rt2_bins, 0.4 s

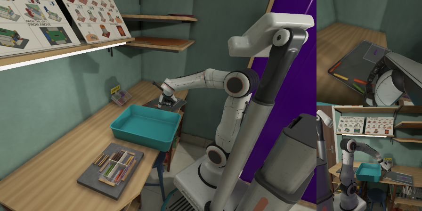R 613 -31 71, 31 23 -92, 41 -91 -8, 0, tips 24 53 154, 26 78 157, 9 63 95, -14 59 85, -30 58 76. Base. Camera -177 585 652, 69 -52 -49, -58 -81 4

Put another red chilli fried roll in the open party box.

0 100 182 191 121 143 164 255 128 131 127 128 126 126 128 128 124 128 129 125 127 129 126 128 128 128
